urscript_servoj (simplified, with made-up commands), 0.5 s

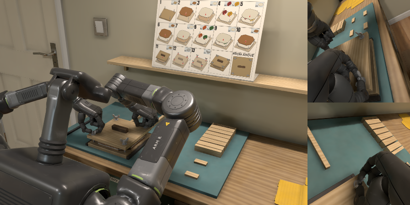R joints 142 5 -98 84 87 -106 133, 597 1 62, 13 12 -98, 54 -84 -3, 1, tips 12 35 106, 18 58 107, 7 44 63, -10 42 56, -22 41 52. L joints 132 64 -83 119 123 -64 -15, 456 146 62, -2 -15 -99, -29 95 -13, 2, tips 22 -35 106, 18 -59 110, 6 -45 62, -10 -42 56, -22 -42 51. Torso joints 57. Base. Camera -239 -512 578, 80 46 -39, 49 -87 -1
right: servoj([2.4815, 0.0946, -1.7096, 1.4650, 1.5119, -1.8457, 2.3162])
right: rq_move(251)
right: set_thumb([0.012, 0.035, 0.106])
right: set_index([0.018, 0.058, 0.107])
right: set_middle([0.007, 0.044, 0.063])
right: set_ring([-0.010, 0.042, 0.056])
right: set_little([-0.022, 0.041, 0.052])
left: servoj([2.2964, 1.1256, -1.4483, 2.0804, 2.1551, -1.1144, -0.2650])
left: rq_move(251)
left: set_thumb([0.022, -0.035, 0.106])
left: set_index([0.018, -0.059, 0.110])
left: set_middle([0.006, -0.045, 0.062])
left: set_ring([-0.010, -0.042, 0.056])
left: set_little([-0.022, -0.042, 0.051])
set_torso([0.057])
set_base([0.000, 0.000, 0.0000])

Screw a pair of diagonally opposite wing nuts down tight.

right: servoj([2.5169, 0.0369, -1.7675, 1.3612, 1.6339, -1.8709, 2.4171])
right: rq_move(255)
right: set_thumb([0.022, 0.048, 0.099])
right: set_index([0.020, 0.049, 0.103])
right: set_middle([0.007, 0.045, 0.063])
right: set_ring([-0.010, 0.043, 0.056])
right: set_little([-0.022, 0.042, 0.051])
left: servoj([2.3017, 1.1186, -1.4464, 2.0790, 2.1590, -1.1208, -0.2629])
left: rq_move(255)
left: set_thumb([0.019, -0.046, 0.101])
left: set_index([0.020, -0.048, 0.102])
left: set_middle([0.006, -0.045, 0.063])
left: set_ring([-0.011, -0.042, 0.056])
left: set_little([-0.021, -0.041, 0.052])
set_base([0.000, 0.000, -0.0005])
